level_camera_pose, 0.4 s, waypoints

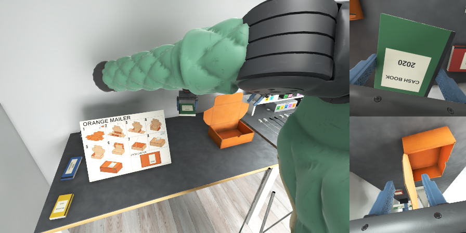R 533 493 1018, -59 78 -20, 32 0 -95, 50. L 83 518 969, 0 100 1, -100 0 2, 104. Base. Camera 700, 0 51 86, 100 -1 0
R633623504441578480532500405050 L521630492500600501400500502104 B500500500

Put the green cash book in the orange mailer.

L541616459500600500411500546094
